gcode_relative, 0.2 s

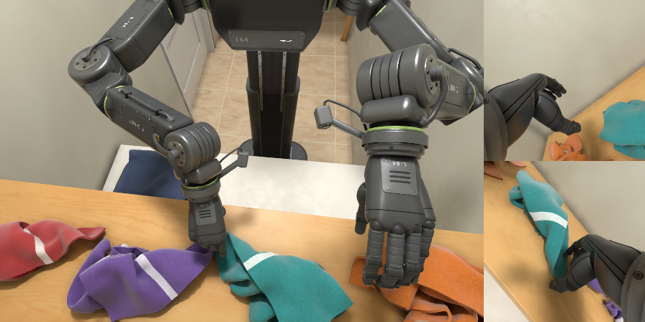R 628 -32 436, 7 2 -100, 96 26 7, 33, tips 13 8 105, 13 71 106, 5 36 62, -8 34 55, -18 33 50. L 657 182 621, 50 0 -86, -86 0 -50, 62, tips 12 -2 104, 17 -77 106, 4 -77 105, -10 -77 102, -23 -78 91. Base. Camera 733 73 977, -45 -15 -88, -15 98 -9

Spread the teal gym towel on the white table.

T1 G91 G1 X-0.2 Y-0.7 Z-4.6 A0.0 B0.0 C0.0 S33.8
